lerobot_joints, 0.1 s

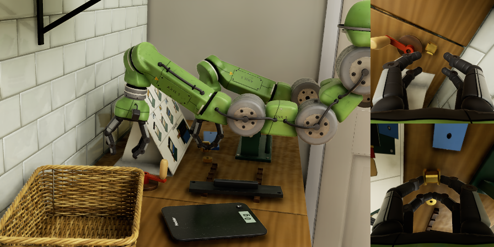R joints -33 50 18 40 128 138 -66, 588 127 938, 0 0 -100, -69 -72 0, 26, tips 18 -21 146, 18 21 146, -18 5 141, -18 -5 141. L joints 29 34 45 42 121 144 -36, 592 493 1004, 12 12 -99, 63 76 16, 43, tips 18 30 147, 18 -30 147, -18 -30 147, -18 30 147. Torso joints 686. Base. Camera -362 1396 1442, 61 -74 -26, -76 -64 5
{"right_j1.pos": -32.5, "right_j2.pos": 49.7, "right_j3.pos": 17.8, "right_j4.pos": 40.4, "right_j5.pos": 127.9, "right_j6.pos": 137.8, "right_j7.pos": -66.0, "right_grip.pos": 20, "right_thumb_x.pos": 18.5, "right_thumb_y.pos": -20.9, "right_thumb_z.pos": 146.0, "right_index_x.pos": 18.4, "right_index_y.pos": 20.7, "right_index_z.pos": 145.7, "right_middle_x.pos": -18.4, "right_middle_y.pos": 5.4, "right_middle_z.pos": 140.6, "right_ring_x.pos": -18.4, "right_ring_y.pos": -5.3, "right_ring_z.pos": 140.6, "left_j1.pos": 28.9, "left_j2.pos": 33.6, "left_j3.pos": 44.8, "left_j4.pos": 41.7, "left_j5.pos": 120.6, "left_j6.pos": 143.6, "left_j7.pos": -36.2, "left_grip.pos": 34, "left_thumb_x.pos": 18.5, "left_thumb_y.pos": 29.8, "left_thumb_z.pos": 146.6, "left_index_x.pos": 18.4, "left_index_y.pos": -29.6, "left_index_z.pos": 146.8, "left_middle_x.pos": -18.4, "left_middle_y.pos": -30.0, "left_middle_z.pos": 146.8, "left_ring_x.pos": -18.4, "left_ring_y.pos": 29.6, "left_ring_z.pos": 146.8, "t1.pos": 685.9, "forward.pos": 0.0, "left.pos": 0.0, "turn_left.pos": 0.0}

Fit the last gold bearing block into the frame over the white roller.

{"right_j1.pos": -32.5, "right_j2.pos": 49.7, "right_j3.pos": 17.9, "right_j4.pos": 40.3, "right_j5.pos": 127.8, "right_j6.pos": 137.8, "right_j7.pos": -66.0, "right_grip.pos": 8, "right_thumb_x.pos": 18.5, "right_thumb_y.pos": 2.5, "right_thumb_z.pos": 136.0, "right_index_x.pos": 18.4, "right_index_y.pos": -11.2, "right_index_z.pos": 130.8, "right_middle_x.pos": -18.4, "right_middle_y.pos": -9.3, "right_middle_z.pos": 132.9, "right_ring_x.pos": -18.4, "right_ring_y.pos": 9.3, "right_ring_z.pos": 132.9, "left_j1.pos": 29.3, "left_j2.pos": 39.5, "left_j3.pos": 36.1, "left_j4.pos": 42.0, "left_j5.pos": 121.0, "left_j6.pos": 143.6, "left_j7.pos": -18.3, "left_grip.pos": 34, "left_thumb_x.pos": 18.5, "left_thumb_y.pos": 29.9, "left_thumb_z.pos": 146.6, "left_index_x.pos": 18.4, "left_index_y.pos": -29.8, "left_index_z.pos": 146.8, "left_middle_x.pos": -18.4, "left_middle_y.pos": -29.6, "left_middle_z.pos": 146.7, "left_ring_x.pos": -18.4, "left_ring_y.pos": 29.7, "left_ring_z.pos": 146.7, "t1.pos": 686.0, "forward.pos": 0.0, "left.pos": 0.0, "turn_left.pos": 0.0}
